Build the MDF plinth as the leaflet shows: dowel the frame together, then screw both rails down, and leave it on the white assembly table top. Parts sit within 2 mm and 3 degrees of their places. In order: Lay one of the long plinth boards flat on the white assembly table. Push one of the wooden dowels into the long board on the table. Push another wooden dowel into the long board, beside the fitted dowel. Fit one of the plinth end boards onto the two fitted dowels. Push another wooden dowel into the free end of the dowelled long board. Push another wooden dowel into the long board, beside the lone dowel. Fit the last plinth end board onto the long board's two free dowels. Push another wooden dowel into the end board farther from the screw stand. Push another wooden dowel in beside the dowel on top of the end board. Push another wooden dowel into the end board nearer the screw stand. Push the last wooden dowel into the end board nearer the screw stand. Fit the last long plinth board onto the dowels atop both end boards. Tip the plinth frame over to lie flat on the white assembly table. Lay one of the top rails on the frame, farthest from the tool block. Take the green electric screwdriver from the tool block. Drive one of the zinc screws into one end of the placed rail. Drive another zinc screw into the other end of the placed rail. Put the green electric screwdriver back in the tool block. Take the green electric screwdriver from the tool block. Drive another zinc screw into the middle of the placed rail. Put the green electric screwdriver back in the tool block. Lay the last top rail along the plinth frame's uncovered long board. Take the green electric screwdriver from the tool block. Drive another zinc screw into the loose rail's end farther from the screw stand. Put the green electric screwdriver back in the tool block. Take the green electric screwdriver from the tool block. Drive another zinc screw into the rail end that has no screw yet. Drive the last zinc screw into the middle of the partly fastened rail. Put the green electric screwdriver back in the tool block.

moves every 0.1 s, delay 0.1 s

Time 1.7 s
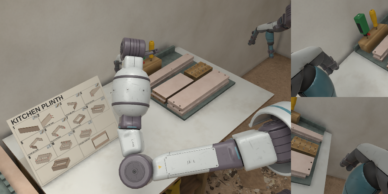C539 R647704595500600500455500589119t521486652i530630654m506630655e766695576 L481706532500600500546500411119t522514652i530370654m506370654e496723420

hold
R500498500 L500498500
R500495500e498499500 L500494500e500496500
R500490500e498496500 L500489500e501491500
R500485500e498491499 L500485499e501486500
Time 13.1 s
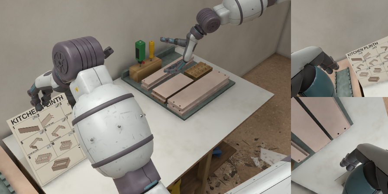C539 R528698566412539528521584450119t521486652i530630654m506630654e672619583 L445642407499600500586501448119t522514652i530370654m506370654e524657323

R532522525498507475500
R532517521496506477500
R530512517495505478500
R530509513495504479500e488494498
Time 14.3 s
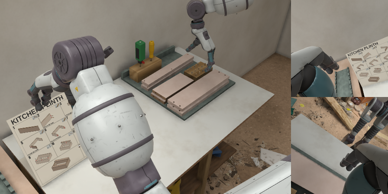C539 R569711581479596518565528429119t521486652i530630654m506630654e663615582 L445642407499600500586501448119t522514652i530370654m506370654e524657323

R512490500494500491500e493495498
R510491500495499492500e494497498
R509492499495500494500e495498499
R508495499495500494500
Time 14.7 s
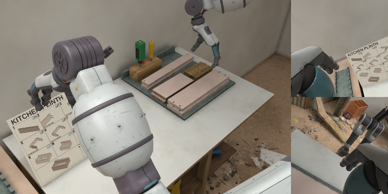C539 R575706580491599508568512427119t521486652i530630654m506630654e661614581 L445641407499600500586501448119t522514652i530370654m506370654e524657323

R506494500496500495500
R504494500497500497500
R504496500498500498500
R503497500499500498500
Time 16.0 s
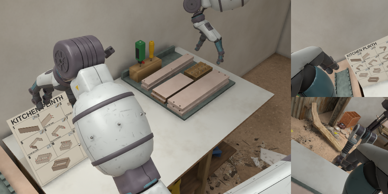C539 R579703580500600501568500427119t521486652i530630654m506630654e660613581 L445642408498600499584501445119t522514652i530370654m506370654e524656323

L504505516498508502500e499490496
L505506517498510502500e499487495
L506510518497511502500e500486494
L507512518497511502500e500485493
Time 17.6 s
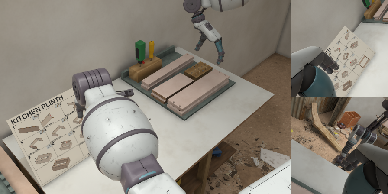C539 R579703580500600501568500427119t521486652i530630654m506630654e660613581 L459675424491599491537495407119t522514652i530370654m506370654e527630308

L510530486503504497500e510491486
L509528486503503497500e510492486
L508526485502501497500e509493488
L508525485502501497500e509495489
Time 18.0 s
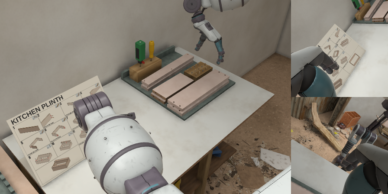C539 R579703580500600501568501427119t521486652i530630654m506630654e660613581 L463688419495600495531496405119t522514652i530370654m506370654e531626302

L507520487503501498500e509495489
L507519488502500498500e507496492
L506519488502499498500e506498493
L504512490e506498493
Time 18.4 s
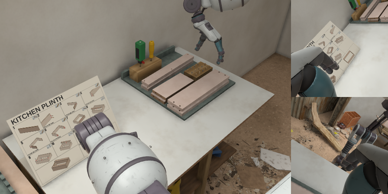C539 R579704579500600500568500427119t521486652i530630654m506630654e659614581 L466698413498600498530498405119t522514652i530370654m506370654e535624297

L504511492501500499500e504499495
L503508495501500499500e503500497
L501502498e502499498
hold
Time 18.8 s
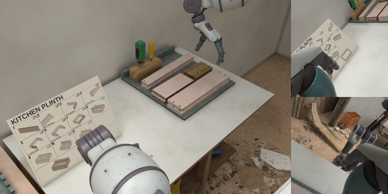C539 R579703579500600501568500427119t521486652i530630654m506630654e660614581 L468703409500600500530500405119t522514652i530370654m506370654e537624295

hold
hold
hold
R501489501498499500500t500501500i500499500m500499500 L500510499
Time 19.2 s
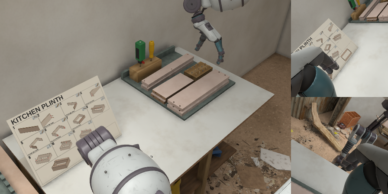C539 R579703580500600501568500427119t521486652i530630654m506630654e660613581 L468703409500600500530500405119t522514652i530370654m506370654e537624295

R502480503t500504501i500496501m500495500e503491500 L500519499
R510488514t500504501i500495501e508493501 L500528500
R517506523t500505501i500495501m500495500e512501502 L500534500
R515528521t500505501i500497501m500500501 L501535500
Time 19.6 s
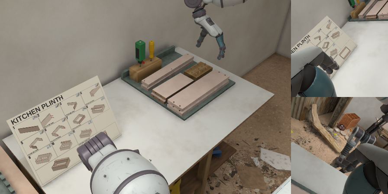C539 R581698582500600499569499427117t521489653i530626654m506627654e662611581 L468710409500600500530500405119t522514652i530370654m506370654e536625296

R509543513t500511502i500495501m500498500 L501531501
R504550505501500500500t500501500i500501500m500499500e493520500 L499523500
R501548500t500505501i500497501m500497500e490518499 L499515499
R500544496501500500500t500495499i500502499m500499500e490518498 L500507499
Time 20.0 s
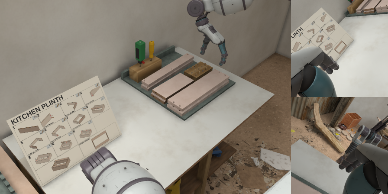C539 R586715588500600499569499427105t522498654i530621656m506624655e662619582 L468724409500600500530500405119t522514652i530370654m506370654e534628298

R502541495e491518499
R502531497e494513499
R502521498
R501509499
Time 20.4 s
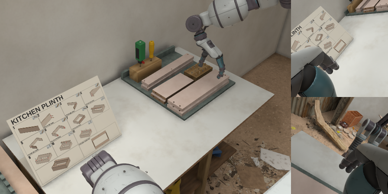C539 R586732586501600499569499427109t521493653i530623655m506623655e658626581 L468726409500600500530500405119t522514652i530370654m506370654e534629298

hold
R500500499
hold
R499502500
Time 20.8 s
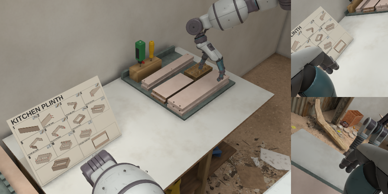C539 R586734586500600499569500427110t521493653i530623655m506623655e658627581 L468726409500600500530500405119t522514652i530370654m506370654e534629299

R497510501
R494519502501499500500
R492525503
R492526503e484513495
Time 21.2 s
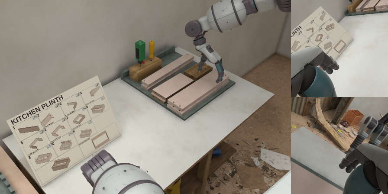C539 R585739587500600500569500428110t521493653i530623655m506623655e655630580 L468726409500600500530500405119t522514652i530370654m506370654e534629299

R493525502e485512495
R496522501e489511495
R498515501
R500510501
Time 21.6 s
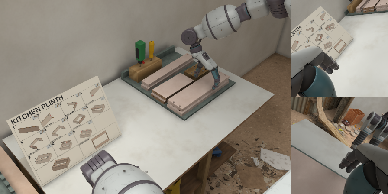C539 R582750588500600500569500428110t521493653i530623655m506623655e648636578 L468726409500600500530500405119t522514652i530370654m506370654e534629298

R501509499
R500507499
R499505500
R500506500
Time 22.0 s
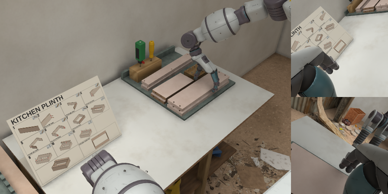C539 R582753588500600500569500428110t521493653i530623655m506623655e647638577 L468726409500600500530500405119t522514652i530370654m506370654e534629299

R500506500
R500505500
hold
hold
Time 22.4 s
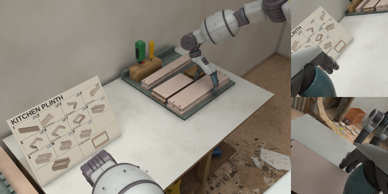C539 R582756588500600500569500428110t521493653i530623655m506623655e647640577 L468726409500600500530500405119t522514652i530370654m506370654e534629299

hold
Rt500503500i500496500m500497500
Rt500505500i500495500m500496500
Ri500495500m500495500
Rt500504500i500495500m500495500
Rt500499500i500495500m500495500
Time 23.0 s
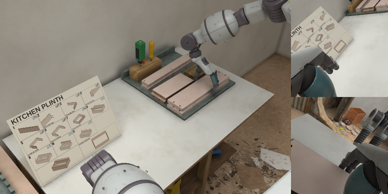C539 R582756588500600500569500428102t522497653i530618655m506620655e647640577 L468726409500600500530500405119t522514652i530370654m506370654e534629299

Ri500495500m500495500
Ri500501500m500495500
Rt500501500i500499500m500500499
Rt500518502i500489501m500495500
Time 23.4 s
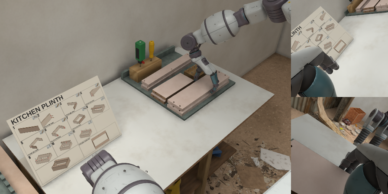C539 R582756588500600500569500428099t522495653i530614655m506615655e647640577 L468726409500600500530500405119t522514652i530370654m506370654e534629299

Rt501536500i500478500m500490499
Rt502548498i500470499m500484499
hold
Rt502546496i499469498m500483498
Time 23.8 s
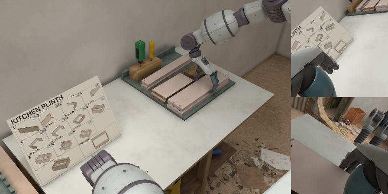C539 R582756588500600500569500428094t521500654i530613655m506614654e647640577 L468726409500600500530500405119t522514652i530370654m506370654e534629299

hold
hold
R500491500
R500482500
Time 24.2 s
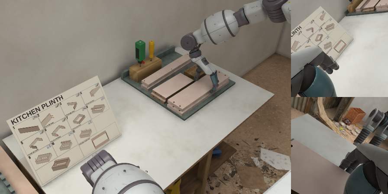C539 R582756588500600500569500428093t521500654i530613655m506614654e647640577 L468726409500600500530500405119t522514652i530370654m506370654e534629299

R500474499500502501500e509483505
R501471495500505501500e512482506
R502470488501511501500e519483508
R503471480501516501500e526484508
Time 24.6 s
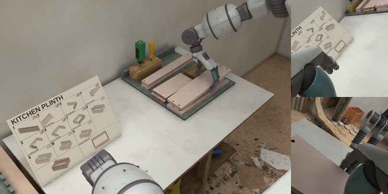C539 R582747587499600501567501425093t522500654i529613655m506614654e651634579 L468725409500600500530500405119t522514652i530370654m506370654e534629298

R503472471501518502500e530483508
R502471464502518503500e532482508
R503473458502518502500e531485507
R502473455502518503500e530486505
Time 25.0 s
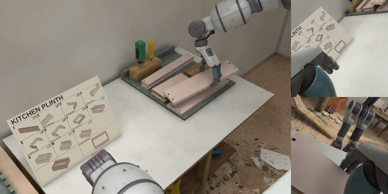C539 R583735575498600506546506411093t521500654i530613655m506614654e663626582 L468726409500600500530500405119t522514652i530370654m506370654e534629299

R500473453502518504500e528486503
R499475453501518504500e524488502
R497478453501518503500e519490502
R494478454501518504500e515491501
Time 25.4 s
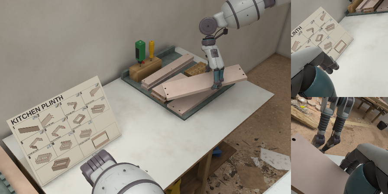C539 R583724556497599511520512403093t521500654i529613655m506614654e674620583 L468725409500600500530500405119t522514652i530370654m506370654e534629299

R491479457501518504500e511491500
R489480459500518504500e507490500
R487483461500518504500e499491499
R484485465500518504500e496491499
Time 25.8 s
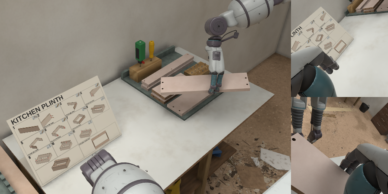C539 R579715537496599515492515401093t521500654i530613655m506614654e678615583 L468725409500600500530500405119t522514652i530370654m506370654e534629299

R479485470499518505500e492490498
R476488474499518504500e488490498
R474490479498518504500e484490497
R471491482498518504500
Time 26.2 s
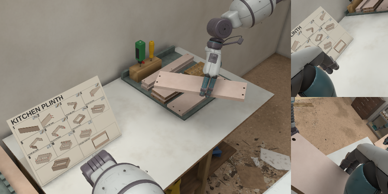C539 R571710524497599517465515407093t521500654i530613655m506614654e673611583 L468726409500600500530500405119t522514652i530370654m506370654e534629299

R469494485498518503500
R466495487498518503500
R464497490498518503500e473489493
R464498492497518503500
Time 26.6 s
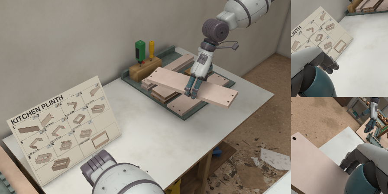C539 R557707518498599515441511420093t521500654i530613655m506614654e663606581 L468725409500600500530500405119t522514652i530370654m506370654e534629299

R462498494497519503500e477503495
R462501496498519502500e476510495
R461503497498518502500e472507493
R460502497498518502500e471503491
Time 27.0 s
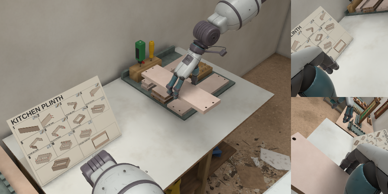C539 R542708515501599510420507440093t521500654i530613655m506614654e651607578 L468726409500600500530500405119t522514652i530370654m506370654e534629299

R461505496498518502500e470505490
R461505495498518502500e471507489
R463507494498518502500e470511488
R463507494499518502500
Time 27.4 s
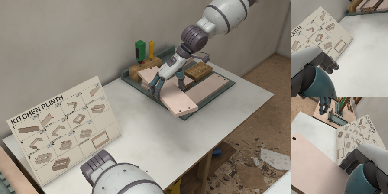C539 R525710513502600506407504463093t521500654i529613655m506614654e638609574 L468726409500600500530500405119t522514652i530370654m506370654e534629299

R465510491499518501500
R467511488499519501500
R470512484499519502500
R473514481500518502500e469520482
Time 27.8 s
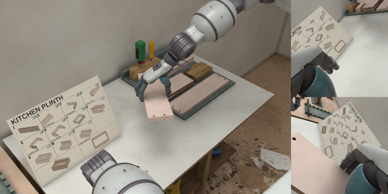C539 R510714510503600501401503490093t521500654i529613655m506614654e625615569 L468726409500600500530500405119t522514652i530370654m506370654e534629299

R477517478500518502500t502545497m501483499e468520479
R479520476501519502500e468523477
R483524474501519502500e469527476
R487529474501518502500e471529474
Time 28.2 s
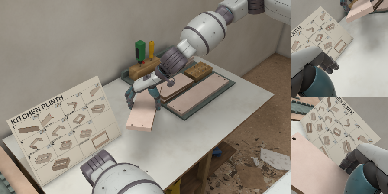C539 R500722501502600499402502518093t521500654i530613655m506614655e612624561 L468725409500600500530500405119t522514652i530370654m506370654e534629299

R490534476501518501500e473531473
R492536478501518501500e474532471
R496544481501518501500e477537471
R497546485502518502500e481538471
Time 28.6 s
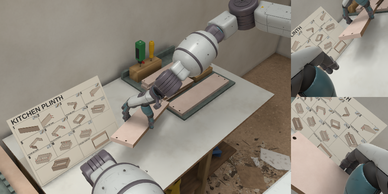C539 R495736491501600498410501544093t521500654i530613655m506614655e601638550 L468726409500600500530500405119t522514652i530370654m506370654e534629299

R498546491502515501500e485536473
R499542495501511500500e490531478
R500532498501506500500e495522485
R501522499e498514491
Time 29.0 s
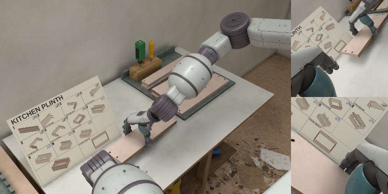C539 R494756487499600499422500563093t521500654i530613655m506614655e595653540 L468726409500600500530500405119t522514652i530370654m506370654e534629299

R501515500e499509495
R501511500e500507497
R500505500e500504499
Re501502500
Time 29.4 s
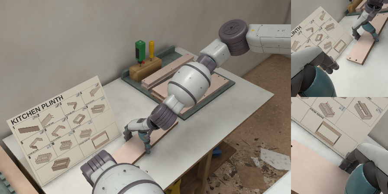C539 R494763486500600500423499564093t521500654i530613655m506613655e594657537 L468726409500600500530500405119t522514652i530370654m506370654e534629299

hold
hold
R501503500500499500500t502534499i500477499m500488499
R501502500t500511501i500492500m500496500
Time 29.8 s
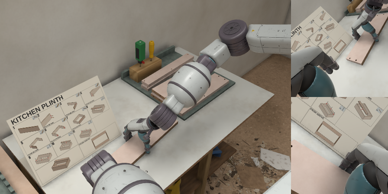C539 R494763486500600500423500564093t521500654i530613655m506614655e594657536 L468726409500600500530500405119t522514652i530370654m506370654e534629299

Rt500499500i500501500m500500501
R500501500500500501500m500501500
R500500500i500501500
R501499500t500501500i500501500m500501499
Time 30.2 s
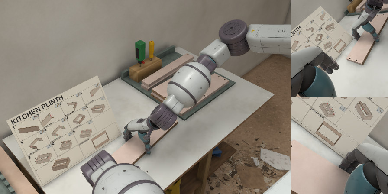C539 R494764486500600500423499564098t521496653i530615655m506615655e594657537 L468726409500600500530500405119t522514652i530370654m506370654e534629299

Rt500498500i500503500m500503500
R500496500t500494500i500509500m500509500
R500488500t500492499i500509500m500510500
R500479500t500496500m500506500e499486506
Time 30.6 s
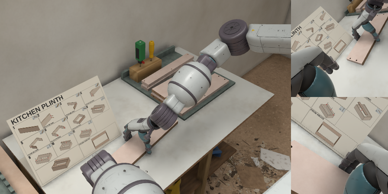C539 R494762486499600500423499564109t521492653i530621655m506621655e594657537 L468726409500600500530500405119t522514652i530370654m506370654e534629299

R501477500e499484506
R501480498t500502500e500487504
R500488499
hold
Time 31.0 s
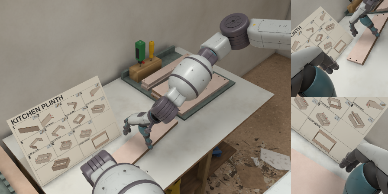C539 R494753486499600500423499564114t521491653i530625654m506625654e594652540 L468725409500600500530500405119t522514652i530370654m506370654e534629299

hold
Rt500499500
hold
hold
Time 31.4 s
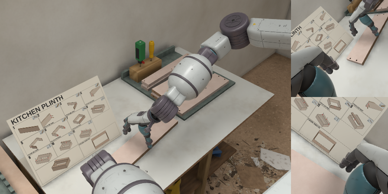C539 R494753486499600500423499564114t521491653i530625654m506625654e594651540 L468726409500600500530500405119t522514652i530370654m506370654e534629299

Rm500499500
Rt500499500i497501500m499482498
Rt501497500i495503499m500449481
Rt501496499i493504498m502435453
Ri494503498m503452445
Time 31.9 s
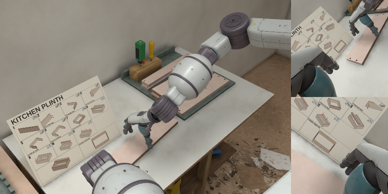C539 R494753486499600500423499564105t521489653i527627654m505603651e594651540 L468726409500600500530500405119t522514652i530370654m506370654e534629299

Rm502479458
Ri499501500
Rm500499494
hold
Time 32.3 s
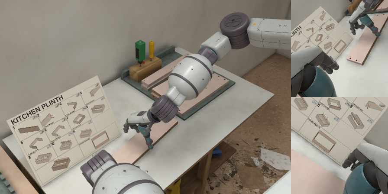C539 R494753486499600500423499564085t522487652i522630652m508555595e594651540 L468726409500600500530500405119t522514652i530370654m506370654e534629299

R500495500t500508501i500489502
R500483501500499500500t500511501i500488502
R502471506500495500500t499513501i499490501e506480514
R506465517500489500500t499512500i499493500e516471526
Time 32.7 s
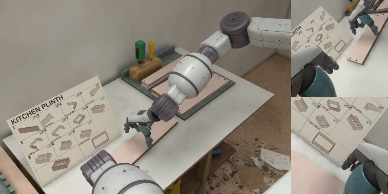C539 R494750486499600500423499563074t522493653i522621655m508555593e595650541 L468726409500600500530500405119t522514652i530370654m506370654e534629299

R511465528499485500500t500511500i500492500e526469535
R515471539498485500500t500511500i500490500e535472540
R517480546497486499500t500510497i500489499e540478539
R517487550497488499500t501511490i500489493e542482536
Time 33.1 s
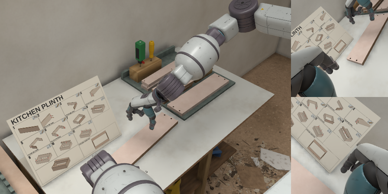C539 R499736497499600500412499547055t522507653i521611655m508555593e605637554 L468726409500600500530500405119t522514652i530370654m506370654e534629299

R517490551497489500500t502511484i501489488e541484532
R517493551497490500500t502509483i503491483e540486528
R516493552497491499500t501507489i503491487e538487524
R514493553498491500500t500507495i502491493e535486520
